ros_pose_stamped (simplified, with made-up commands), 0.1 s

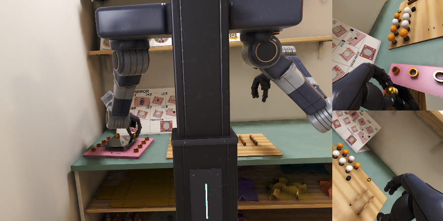R 417 -310 254, 14 4 -99, 96 26 14, 50, tips 15 14 124, 24 79 126, 6 79 125, -10 41 66, -22 39 60. L 574 319 57, -1 0 -100, -57 82 1, 17, tips 16 -31 124, 24 -63 125, 6 -62 124, -10 -41 57, -21 -40 52. Base. Camera -778 53 460, 98 6 -20, 5 -100 -6
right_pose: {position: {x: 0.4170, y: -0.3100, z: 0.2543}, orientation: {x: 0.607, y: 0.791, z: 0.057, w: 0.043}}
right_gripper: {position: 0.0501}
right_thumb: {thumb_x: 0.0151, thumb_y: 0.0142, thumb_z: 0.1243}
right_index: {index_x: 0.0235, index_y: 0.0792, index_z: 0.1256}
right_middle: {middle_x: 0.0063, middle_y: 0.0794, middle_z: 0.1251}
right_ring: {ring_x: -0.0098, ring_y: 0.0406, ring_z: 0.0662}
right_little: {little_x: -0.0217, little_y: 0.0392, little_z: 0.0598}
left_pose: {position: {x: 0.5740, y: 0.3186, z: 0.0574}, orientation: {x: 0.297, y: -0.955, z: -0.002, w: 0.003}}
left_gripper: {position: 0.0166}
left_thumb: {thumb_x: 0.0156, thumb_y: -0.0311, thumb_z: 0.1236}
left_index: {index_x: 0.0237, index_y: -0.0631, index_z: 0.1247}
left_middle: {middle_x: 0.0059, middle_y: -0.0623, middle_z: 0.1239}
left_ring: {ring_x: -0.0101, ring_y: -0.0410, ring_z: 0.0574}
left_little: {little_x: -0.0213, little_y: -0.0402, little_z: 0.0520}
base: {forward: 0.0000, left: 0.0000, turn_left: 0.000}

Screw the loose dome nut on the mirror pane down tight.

right_pose: {position: {x: 0.4170, y: -0.3102, z: 0.2542}, orientation: {x: 0.607, y: 0.791, z: 0.058, w: 0.043}}
right_gripper: {position: 0.0499}
right_thumb: {thumb_x: 0.0150, thumb_y: 0.0138, thumb_z: 0.1243}
right_index: {index_x: 0.0240, index_y: 0.0796, index_z: 0.1256}
right_ring: {ring_x: -0.0099, ring_y: 0.0409, ring_z: 0.0663}
right_little: {little_x: -0.0215, little_y: 0.0393, little_z: 0.0598}
left_pose: {position: {x: 0.5743, y: 0.3179, z: 0.0575}, orientation: {x: 0.109, y: -0.994, z: -0.001, w: -0.001}}
left_gripper: {position: 0.0154}
left_thumb: {thumb_x: 0.0156, thumb_y: -0.0301, thumb_z: 0.1236}
left_index: {index_x: 0.0237, index_y: -0.0641, index_z: 0.1247}
left_middle: {middle_x: 0.0059, middle_y: -0.0633, middle_z: 0.1239}
left_ring: {ring_x: -0.0091, ring_y: -0.0400, ring_z: 0.0584}
left_little: {little_x: -0.0212, little_y: -0.0399, little_z: 0.0534}
base: {forward: -0.0001, left: 0.0000, turn_left: 0.000}
